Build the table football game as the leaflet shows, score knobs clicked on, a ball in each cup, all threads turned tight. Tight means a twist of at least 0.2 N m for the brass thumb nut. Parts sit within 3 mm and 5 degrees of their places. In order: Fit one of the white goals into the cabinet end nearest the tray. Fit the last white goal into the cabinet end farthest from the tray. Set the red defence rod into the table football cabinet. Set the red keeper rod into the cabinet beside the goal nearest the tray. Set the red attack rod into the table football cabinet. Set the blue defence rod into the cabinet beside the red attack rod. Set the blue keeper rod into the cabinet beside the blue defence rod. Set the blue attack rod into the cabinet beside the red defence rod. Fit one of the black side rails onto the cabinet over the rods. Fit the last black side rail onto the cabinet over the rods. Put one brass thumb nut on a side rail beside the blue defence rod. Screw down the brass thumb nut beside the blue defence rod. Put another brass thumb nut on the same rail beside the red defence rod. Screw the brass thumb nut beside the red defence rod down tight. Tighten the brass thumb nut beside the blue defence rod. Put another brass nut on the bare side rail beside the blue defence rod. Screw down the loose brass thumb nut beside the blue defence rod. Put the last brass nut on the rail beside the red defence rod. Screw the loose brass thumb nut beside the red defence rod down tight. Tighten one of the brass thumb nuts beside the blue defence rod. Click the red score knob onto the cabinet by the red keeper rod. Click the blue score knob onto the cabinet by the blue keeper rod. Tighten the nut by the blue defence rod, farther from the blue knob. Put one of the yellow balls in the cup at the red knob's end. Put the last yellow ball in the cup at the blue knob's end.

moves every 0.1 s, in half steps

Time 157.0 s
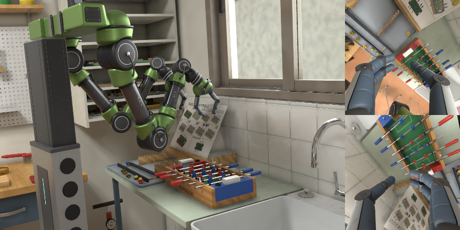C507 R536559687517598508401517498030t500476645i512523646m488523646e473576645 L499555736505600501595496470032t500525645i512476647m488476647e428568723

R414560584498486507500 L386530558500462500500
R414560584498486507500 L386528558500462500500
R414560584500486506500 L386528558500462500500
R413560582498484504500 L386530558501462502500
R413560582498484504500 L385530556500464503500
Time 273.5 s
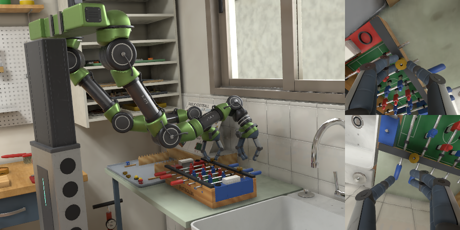C507 R579607665500600500423500563031t500475646i512524646m488524647e489571639 L542617712503600500599497487016t500516645i512484646m488482646e436564710

Lt500484493i500514495m500514495
Lt500483492i500515494m500515494
L497496500500510500500t500482492
L497496500500526500500
L497496500500538500500
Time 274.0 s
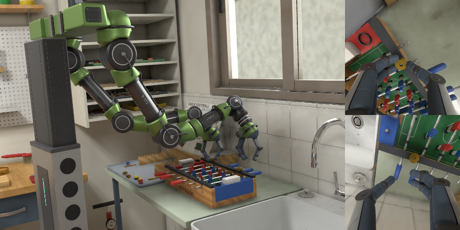C507 R579607665500600500423500563031t500475646i512524646m488524647e489571639 L542617712503600500598497482015t500515644i512484646m488483646e436564710

L497496500499544498500
L497496500499544498500
L497496500499546498500
L497496500500546500500
L497496500500546500500
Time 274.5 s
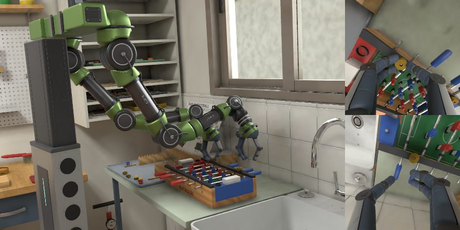C507 R579607665500600500423500563031t500475646i512524646m488524647e489571639 L542617712503600499587497451014t500515644i512484646m488483646e439562713

L497496500500544500500i500516494
L496496501499544498500t500479489i500518492m500518493
L496496501499544498500t500478488i500519491m500519492
L496496501499544498500
L496494501500544500500t500475487i500521491m500521491
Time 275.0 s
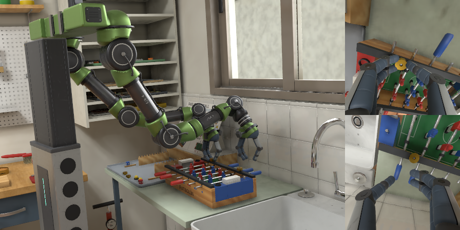C507 R579607665500600500423500563031t500475646i512524646m488524647e489571639 L542617712502600498566497425014t500515644i512485646m488483646e443559715

L496494501500546500500t500474486i500522490m500522490
L496494501500546500500
L496494501500546500500
L496494501500544500500
L496494501500544500500
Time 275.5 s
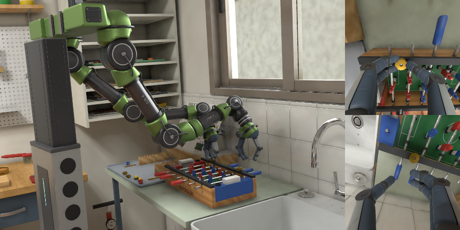C507 R579607665500600500423500563031t500475646i512524646m488524647e489571639 L542617712501600498537497407014t500515644i512485646m488484645e449553717

L496494501500544500500
L496494501500544500500
L496494501500544500500
L497494503500544500500
L497494503500534500500
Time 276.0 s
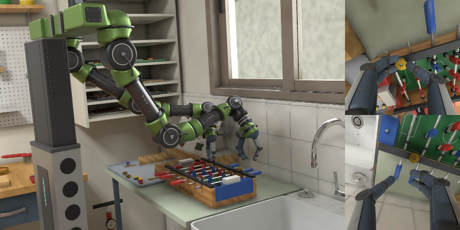C507 R579607665500600500423500563031t500475646i512524646m488524647e489571639 L541617712500600497505497400013t500515644i512485645m488484645e456544718

L496494501500520500500
hold
hold
hold
hold
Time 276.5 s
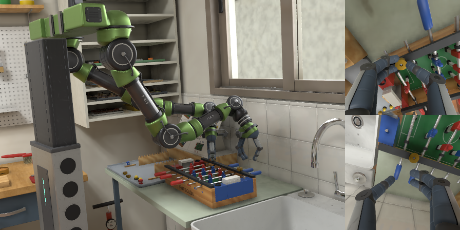C507 R579607665500600500423500563031t500475646i512524646m488524647e489571639 L541617712500600497496497400013t500515644i512485645m488484645e459540718

Lt500486494i500512496m500511496
Lt500501500i500501500m500501500
Lt500501500i500499500m500499500
Lt500502500i500497500m500498500
L497496500t500502500i500497500m500497500
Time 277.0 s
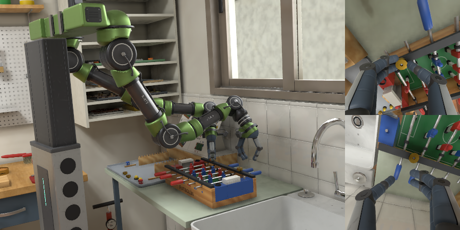C507 R578607665500600500423500563031t500475646i512524646m488524647e489571639 L542617712500600497496497400019t500518644i512483646m488481646e459540718

hold
Lm500499499
hold
hold
hold
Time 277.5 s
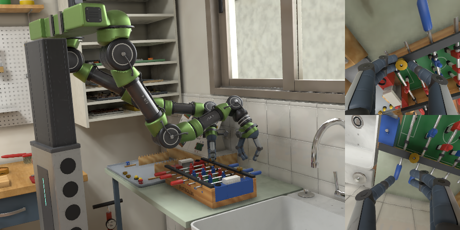C507 R579607665500600500423500563031t500475646i512524646m488524647e489571639 L542617712500600497496497400022t500520644i512481646m488479645e459539718

hold
hold
L496498501499488498500
L496496501499466498500
L496496501500444500500
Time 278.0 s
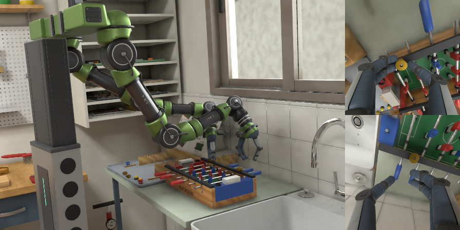C507 R579607665500600500423500563031t500475646i512524646m488524647e489571639 L542617712500600497503497400022t500520644i512481646m488479645e457542718

L496496501500432500500i500499500
L496496501500430500500t500502500i500498500m500499501
L497498500499430498500
L497498500499430498500
L497498500499430498500i500499500
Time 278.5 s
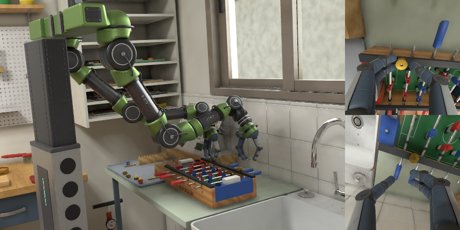C507 R578607665500600500423500563031t500475646i512524646m488524647e489571639 L542617712501600497552497415025t500521644i512479646m488478646e446556716

L497498500500430500500t500502501i500499500
L497498500500430500500i500499500m500499500
L497498500502428499500i500499500
L496498501502428499500
L497498500502430499500
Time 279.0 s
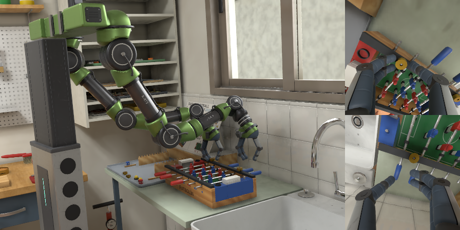C507 R579607665500600500423500563031t500475646i512524646m488524647e489571639 L542617712503600499588497453028t500523645i512478646m488478646e438562713

L497498500500430500500
L498498501499442498500t500498500i500501500m500501500
L497498500499464498500t500494498i500504499m500504499
Lt500498500i500501500m500501500
Lt500494498i500505499m500505499
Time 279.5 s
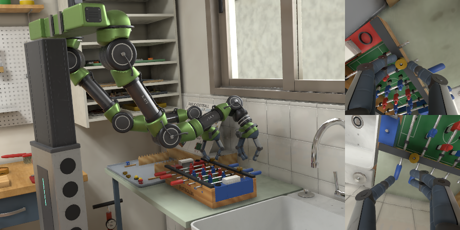C507 R579607665500600500423500563031t500475646i512524646m488524647e489571639 L542617712503600499599497487022t500519644i512480646m488479646e436564710

Lt500503501i500499501m500500501
Lt500503501
hold
Li500499500
Lt500498500i500503500m500503500
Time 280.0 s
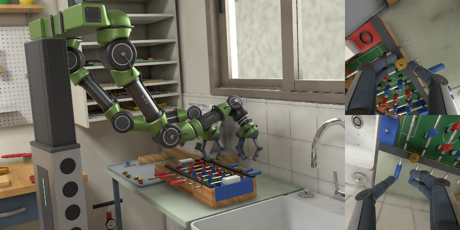C507 R579607665500600500423500563031t500475646i512524646m488524647e489571639 L542617712503600499599497488025t500522645i512479647m488479647e436565710

Lt500495500i500505500m500505500
L496500501i500505500m500505500
Lt500495500i500505500m500500499
Lt500494498i500506498m500507498
L498500501500512500500t500484493i500512495m500514495
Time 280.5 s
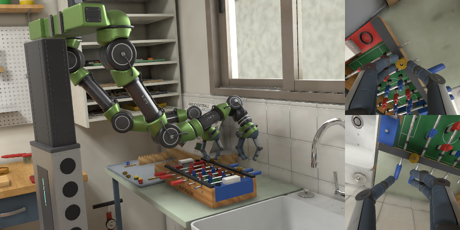C507 R578607665500600500423500563031t500475646i512524646m488524647e489571639 L542617712503600499599497487018t500518646i512483647m488482647e436565710

L497500500500526500500t500483491i500514494m500516494
L497500500500538500500t500483493m500515495
L497498500500542500500t500484493
L497498500500544500500t500483493i500514495m500516495
L497498500500544500500
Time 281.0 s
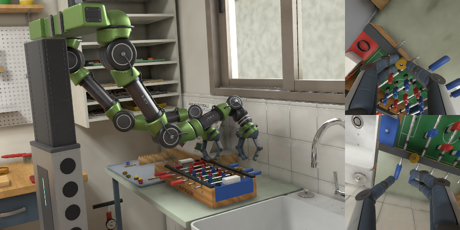C507 R579607665500600500423500563031t500475646i512524646m488524647e489571639 L542617712502600499593497463015t500516644i512485646m488483646e438563712

L497498500499544498500
L497498500499544498500t500481492i500515494m500517494
L497498500499544498500t500479490i500517493m500518492
L497498500500544500500t500477489i500519492m500520492
L497498500500544500500
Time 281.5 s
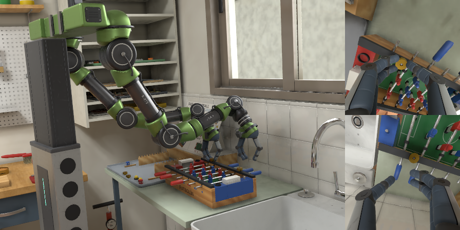C507 R578607665500600500423500563031t500475646i512524646m488524647e489571639 L542617712502600498576497435015t500516644i512485646m488484646e441560714

L497498500500544500500t500478489i500518492
L497498500499544498500
L497498500499544498500
L497498500499532498500
hold
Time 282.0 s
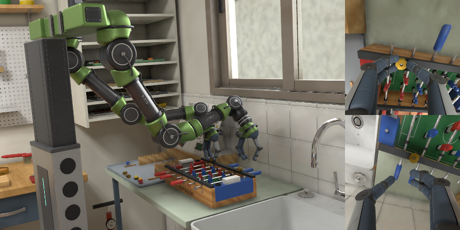C507 R578607665500600500423500563031t500475646i512524646m488524647e489571639 L542617712502600498553497415015t500516644i512485646m488483646e446556716

hold
hold
L497498500500502500500
L497498500500506500500
L497498500500518500500
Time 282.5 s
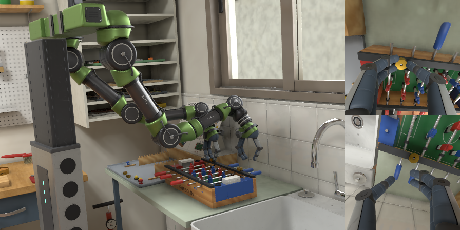C507 R578607665500600500423500563031t500475646i512524646m488524647e489571639 L542617712501600497551497414015t500516644i512485646m488483646e446555716

L496498501499532498500
L496498501499540498500
L494498500499544498500
L493498498500546500500
L492498499500542500500i500513495m500521491
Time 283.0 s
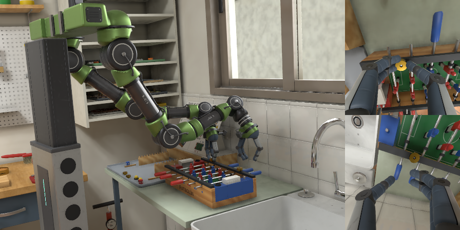C507 R579607665500600500423500563031t500475646i512524646m488524647e489571639 L542617712501600497526497404013t500516644i512488645m488483647e451550717

L492498499500530500500
hold
hold
hold
hold
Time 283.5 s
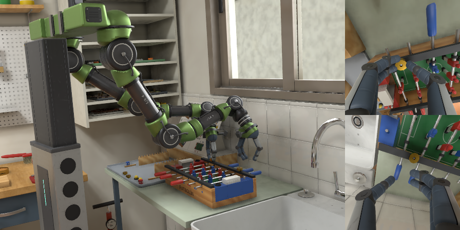C507 R579607665500600500423500563031t500475646i512524646m488524647e489571639 L542617712501600497514497401013t500516644i512487645m488483647e454546718

Lt500483493i500511496m500516494
Lt500493498i500504499m500506498
Lt500501500i500499500m500499500
Lt500502500i500498500m500498500
Lt500503500i500497500m500497500
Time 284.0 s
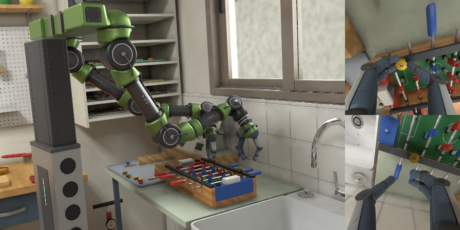C507 R579607665500600500423500563031t500475646i512524646m488524647e489571639 L542617712501600497513497401017t500518645i512486646m488482647e454546718

Lt500503500i500496500m500496500
Lt500503500
Lt500501500i500497500m500496500
hold
Li500499500
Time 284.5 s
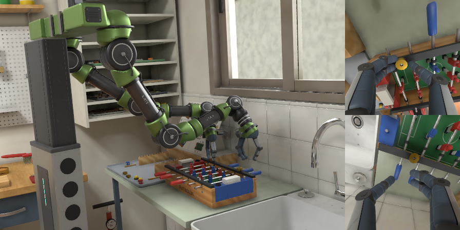C507 R578607665500600500423500563031t500475646i512524646m488524647e489571639 L542617712500600497513497401025t500521645i512481646m488478647e454546718

Li500501500m500498500
hold
hold
hold
L496496501500498500500
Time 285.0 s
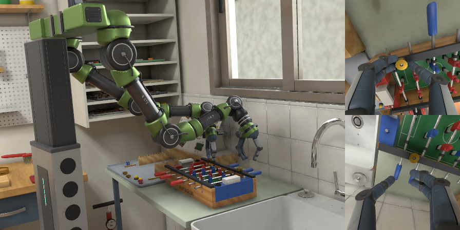C507 R579607665500600500423500563031t500475646i512524646m488524647e489571639 L542617712500600497513497401025t500521645i512482646m488477646e454546718

L497498500500478500500
L497498500500454500500m500501501
L497498500500436500500t500501500i500497500m500501500
L496498501500430500500
L496498501500428500500
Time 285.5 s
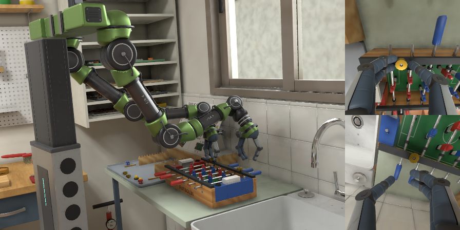C507 R579607665500600500423500563031t500475646i512524646m488524647e489571639 L542617712501600498544497410026t500522645i512480646m488477647e448554717

L497498500502428499500t500501501i500498501
L497498500500426497500t500502500
L497498500500428497500
L497498500499428498500t500501500
L498498501500428500500
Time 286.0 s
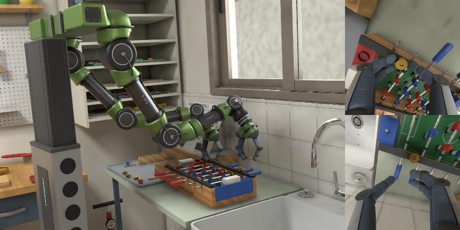C507 R579607665500600500423500563031t500475646i512524646m488524647e489571639 L542617712502600498584497446029t500523645i512478647m488477647e439562713

L497498500500426500500
L497498500502430499500t500498500i500501500m500502500
L497498500502450499500t500497499i500503499m500503499
Lt500492498i500507498m500506499
L497498500500490500500t500499500i500502500m500501500
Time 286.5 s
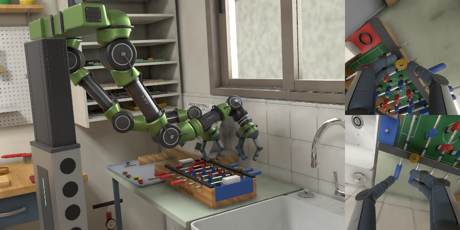C507 R579607665500600500423500563031t500475646i512524646m488524647e489571639 L542617712503600500599497486023t500520644i512481646m488480646e436564710

Li500499501
Lt500503501i500497501m500498501
Lt500502501
Li500499500
L496498501
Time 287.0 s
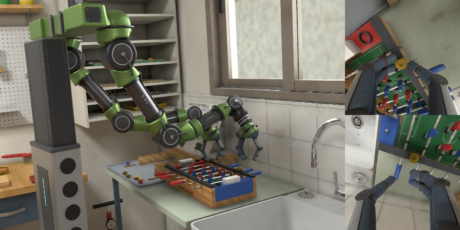C507 R579607665500600500423500563031t500475646i512524646m488524647e489571639 L542617712503600500599497488025t500522645i512479647m488479647e436564710

Lt500495500i500506500m500506500
hold
Lt500495500m500506500
Lt500498499i500502499m500502499
Lt500489495i500508496m500509496
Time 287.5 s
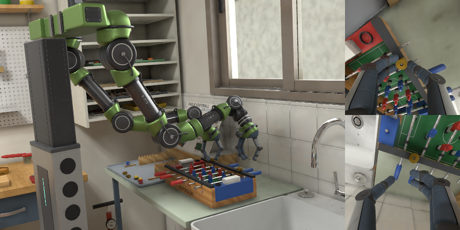C507 R578607665500600500423500563031t500475646i512524646m488524647e489571639 L542617712503600500599497488018t500518646i512483647m488482647e436564710

Lt500481491i500514494m500515493
Lt500484493i500512496m500514495
Lm500513495
L497496500500504500500t500482492i500514494m500515494
L497496500499518498500t500479490i500517493m500518493
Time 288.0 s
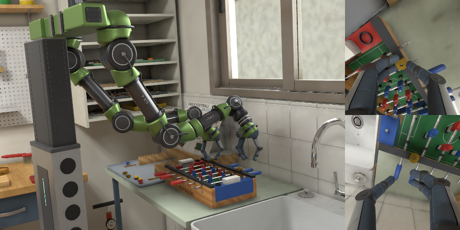C507 R579607665500600500423500563031t500475646i512524646m488524647e489571639 L542617712502600500599498487015t500516644i512485646m488484646e436564710

L497496500499532498500t500477489i500519492m500520492
L497496500499540498500t500477488
L497496500502544499500m500519492
L497496500502546499500i500518492
L497496500500542500500
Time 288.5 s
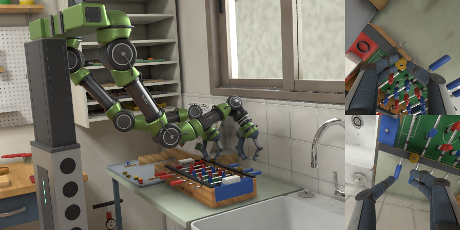C507 R579607665500600500423500563031t500475646i512524646m488524647e489571639 L542617712503600500592497461014t500516644i512485646m488484646e437563712

L497496500499534498500
L497496500499524498500
L497498500500494500500
hold
hold
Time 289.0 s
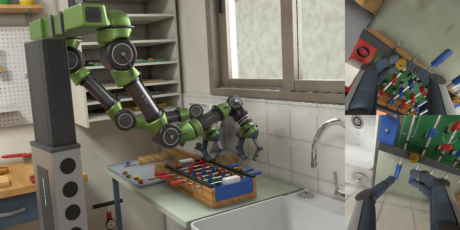C507 R579607665500600500423500563031t500475646i512524646m488524647e489571639 L542617712502600499589498454014t500516644i512485646m488484646e439562712

hold
hold
Li500519492m500521491
Lt500488495i500510496m500511496
Lt500499500i500501500m500501500
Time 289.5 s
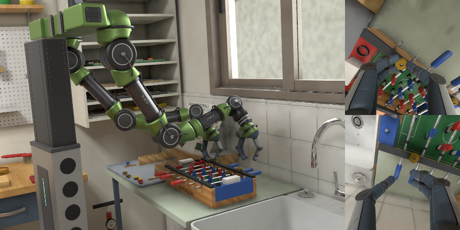C507 R579607665500600500423500563031t500475646i512524646m488524647e489571639 L542617712502600499589498455015t500516644i512485646m488484646e439562712

Lt500501500i500499500m500499500
Lt500502500i500497500m500497500
Lt500503500i500497500m500497500
Li500497500
Lt500502500m500498500
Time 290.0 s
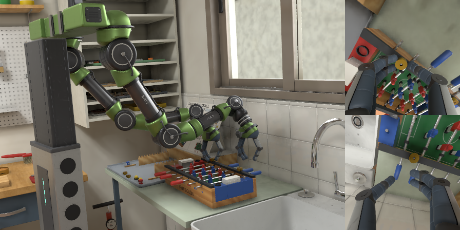C507 R579607665500600500423500563031t500475646i512524646m488524647e489571639 L542617712502600499589498454022t500520645i512481646m488480647e438562712

Li500498500
L496498501t500501500i500498500
Lt500501500
hold
hold
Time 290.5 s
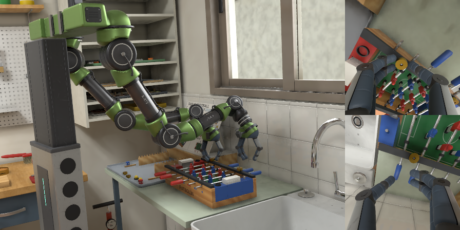C507 R579607665500600500423500563031t500475646i512524646m488524647e489571639 L542617712502600499589498454026t500521645i512479646m488478647e438563712

hold
hold
L497498500500492500500
L497496500500478497500
L497496500500466497500
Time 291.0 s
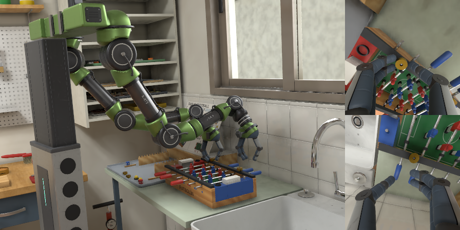C507 R579607665500600500423500563031t500475646i512524646m488524647e489571639 L542617712502600499591498458026t500522645i512478646m488478647e438563712

L496496501500460497500t500501501m500499500
L497498500499464498500t500502501i500499500
hold
hold
hold
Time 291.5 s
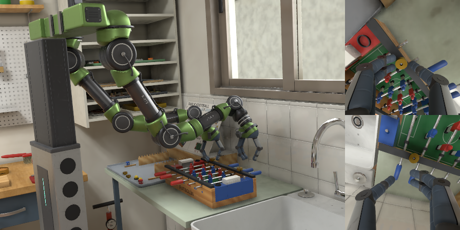C507 R578607665500600500423500563031t500475646i512524646m488524647e489571639 L542617712504600499598496479028t500523646i512478646m488477647e436564710

Lt500498500i500501500m500502500
L496498501t500494498i500504499m500505499
Lt500498500i500501500m500502500
Lt500501500i500501500
Lm500499500
